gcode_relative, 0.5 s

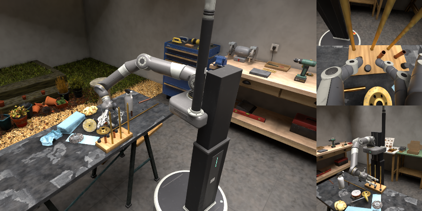R 455 382 111, -72 4 -69, -5 99 11, 31, tips 0 -28 176, 30 122 159, 0 26 178, -30 124 157. Base. Camera -718 991 1024, 66 -56 -51, -64 -77 3

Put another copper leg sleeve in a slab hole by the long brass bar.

G91 G1 X-24.5 Y39.8 Z-2.7 A0.1 B0.2 C-9.2 S30.9
